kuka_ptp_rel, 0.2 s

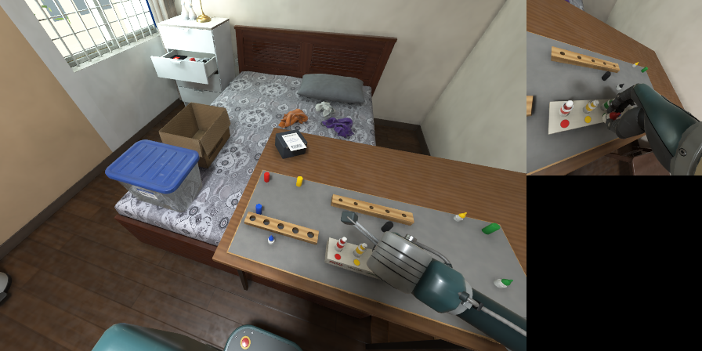R joints 40 60 -63 140 25 -107 102, 387 -204 916, -1 -1 -100, 80 -60 -1, 8, tips 16 35 124, 24 58 125, 5 58 125, -9 41 57, -21 40 52. Torso joints 727. Base. Camera 127 20 1446, 63 20 -75, 31 -95 0

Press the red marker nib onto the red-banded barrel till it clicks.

PTP_REL {A1 2.42, A2 -2.76, A3 -0.17, A4 -0.73, A5 0.78, A6 2.37, A7 -6.35}
GRIP(0.0)
SET_ring({ring_x -0.4, ring_y 0.9, ring_z -1.1})
